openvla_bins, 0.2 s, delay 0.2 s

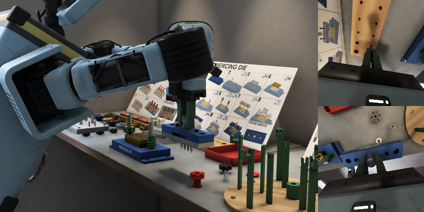R 74 45 1290, 1 99 15, 51 13 -85, 24. L 83 52 1694, 0 99 15, -86 7 -50, 4. Base. Camera 384, 0 -99 -15

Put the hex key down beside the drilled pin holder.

128 128 128 128 128 128 1 128 128 128 128 128 126 103 128 128 128
